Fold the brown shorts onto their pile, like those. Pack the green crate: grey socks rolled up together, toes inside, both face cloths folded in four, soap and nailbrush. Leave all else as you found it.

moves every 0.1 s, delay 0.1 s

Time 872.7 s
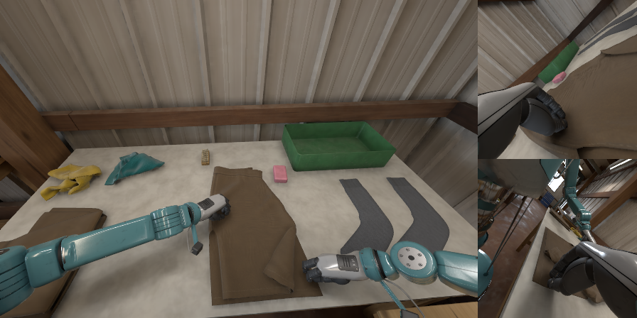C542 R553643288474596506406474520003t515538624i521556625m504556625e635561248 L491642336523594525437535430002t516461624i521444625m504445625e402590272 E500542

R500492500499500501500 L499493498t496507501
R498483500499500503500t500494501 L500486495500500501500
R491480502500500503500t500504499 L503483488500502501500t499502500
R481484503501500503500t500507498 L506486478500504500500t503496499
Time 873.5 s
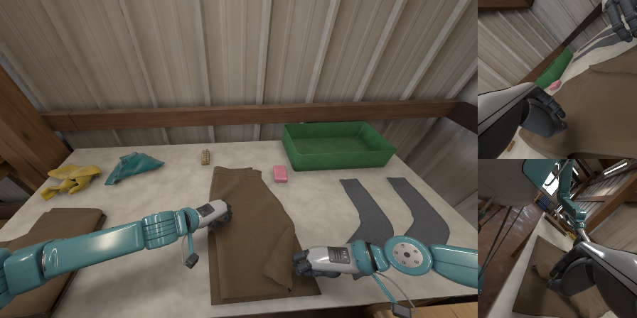C542 R542634290469595506407469520004t515537624i521556625m504556625e632561255 L494635322524594523431533435003t514463624i521444625m504445625e398588268 E500542

R470499504501501502500t500501500e486501530 L507501468500507500500
R471502503501500502500e485507525 L508504468500507499500
R474507501500500502500e487517514 L510508472501507499500
R481513500 L511513478501507498500
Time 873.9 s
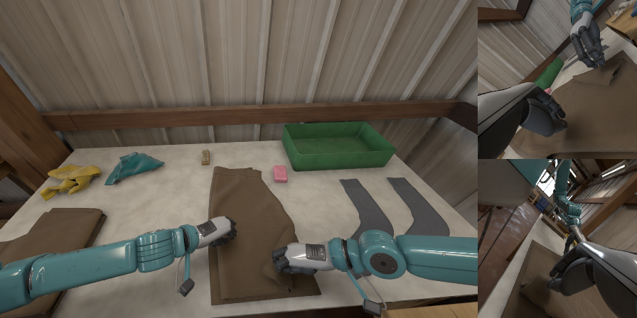C542 R529634291467594507408466520003t515538624i521556625m504556625e626565265 L497636308527594521425534443003t515462624i521444625m504445625e396590264 E500542

R488514499 L509513486501506498500
R493511499 L506510491500505499500
R497506499 L504506495500503499500
hold
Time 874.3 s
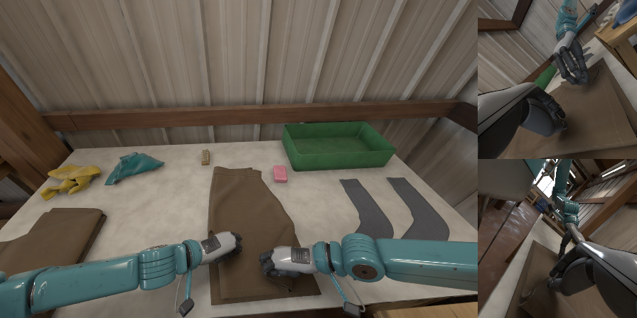C542 R524639291466594507408466520003t515538624i521556625m504556625e624571265 L500641303530593520422536449003t515462624i521444625m504445625e397592262 E500542

R500501500
hold
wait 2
L500501500
L500503500
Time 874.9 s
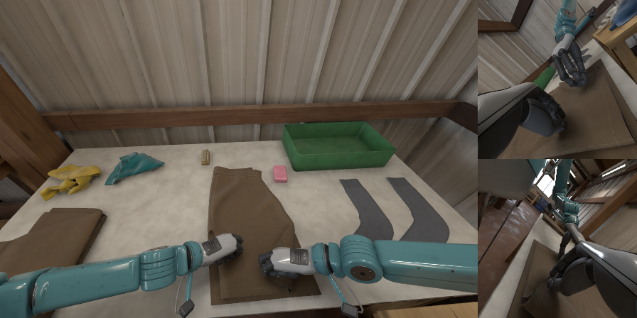C542 R524640291466594507408466520003t515538624i521556625m504556625e624571265 L501641303531593520422537450003t515462624i521444625m504445625e397593262 E500542

L500504500
L500504500
L500504500
L500505500
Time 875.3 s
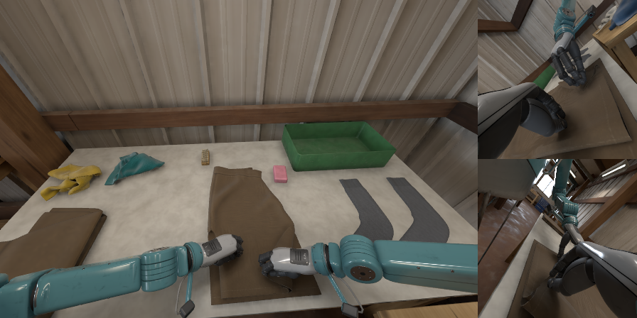C542 R524640291466594507408466520003t515538624i521556625m504556625e624571265 L501642303531593520422537450001t515461624i521444625m504445625e398593262 E500542

hold
Lt500503501
Lt500504501
Lt501505501
hold
Lt501506502
hold
Lt500506502
Lt501507502
R500501500
hold
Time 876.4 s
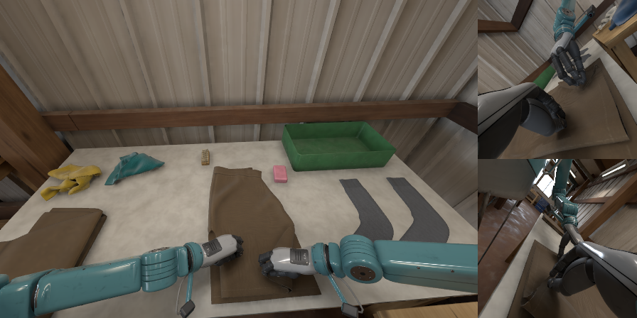C542 R524640291466594507408466520003t515538624i521556625m504556625e624571265 L501642303531593520422537450001t515460624i521444625m504445625e398593262 E500542

R500502500 Lt501508502
hold
hold
R500501501 Lt500509502
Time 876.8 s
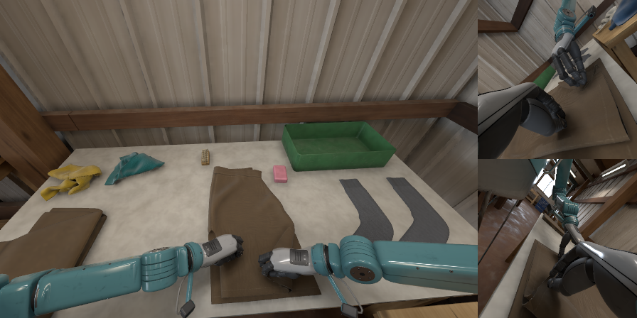C542 R524640291466594507408466520003t515538624i521556625m504556625e624571265 L501642303531593520422537450001t515461624i521444625m504445625e398593262 E500542

hold
R500501500
R500501500
R500501500 Lt501509502
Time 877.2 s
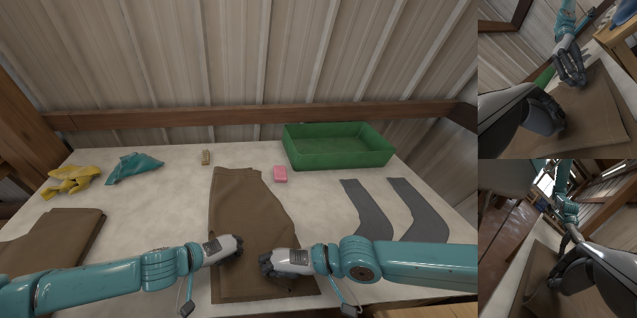C542 R524641291466594507408466520003t515538624i521556625m504556625e624571265 L501642303531593520422537450002t515461624i521444625m504445625e398593262 E500542

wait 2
Lt501510502
hold
R500501500 Lt501510503
hold
R500502500
R501502500
R502502500
